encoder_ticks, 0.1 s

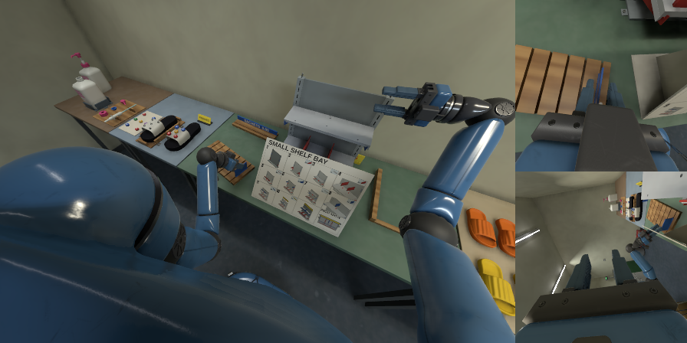R joints 6 59 70 93 -100 -142, 662 -55 493, -6 100 -7, 3 -6 -100, 40. L joints 33 8 111 29 -89 -40, 545 386 93, 64 -17 -75, -25 -97 0, 28. Torso joints 627. Base. Camera 97 36 746, 54 29 -79, 48 -88 0
2115,2719,2848,3108,913,427,40,2421,2143,3312,2378,1034,1596,28,627,0,0,2048

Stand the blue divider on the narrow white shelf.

2115,2718,2849,3109,913,427,40,2410,2137,3269,2374,1083,1581,28,627,0,0,2048
